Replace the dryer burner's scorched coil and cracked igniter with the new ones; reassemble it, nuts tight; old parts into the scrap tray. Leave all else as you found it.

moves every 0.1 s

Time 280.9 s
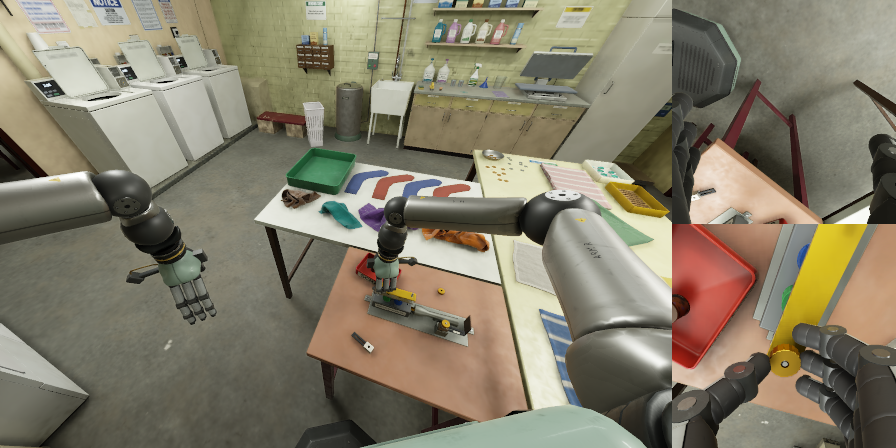C544 R539669355500600500502500400020t500481645i523515646m500519647r477515646e597567320 L414633325500600501459500591126t500576645i523426647m500426647r477426647e372537269

R500499499500554499500t500509497i500497499m500490497r500497499
R500499499500553499500e497508500
R500499499500552500500m500491497
R500499499500553500500t500506498e499502500
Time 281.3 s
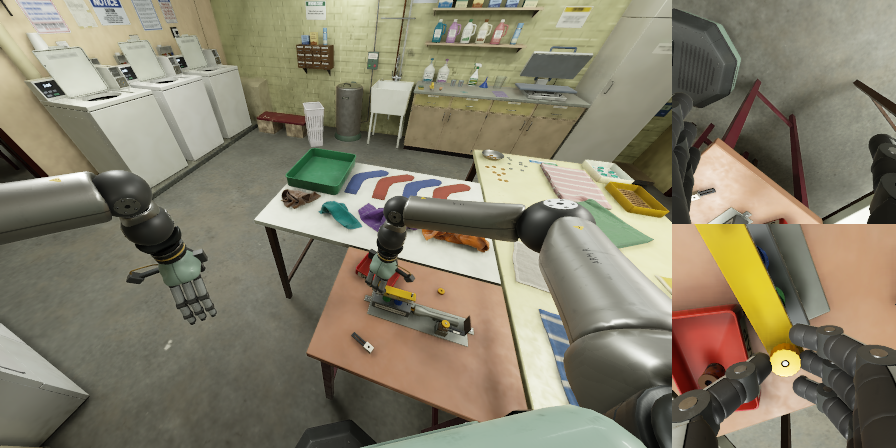C544 R539670355500600500430500429019t500482645i523513645m500519647r477513645e597571319 L414633325500600501458500591126t500576645i523426647m500426647r477426647e372537269

R500499498500554500500t500504499i500501501m500492498r500501501e497498502
R500499499500554500500m500493498
R500499499500553500500t500503499i500502501r500502501e498499501
R500499499500554500500t500503499m500494498
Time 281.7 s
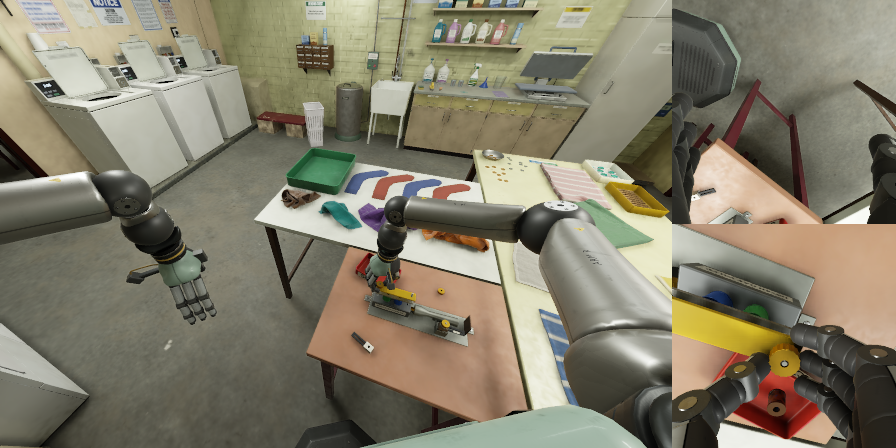C544 R539670355500600500400500500020t500481645i523514646m500518647r477514646e597571319 L414633325500600501459500591126t500576645i523426647m500426647r477426647e372537269

R500499499500555500500t500502499e499502500
R500499499500555500500i500501500r500501500e498499501
R500499499500554500500m500495499
R500499499500554500500t500504499e498501501
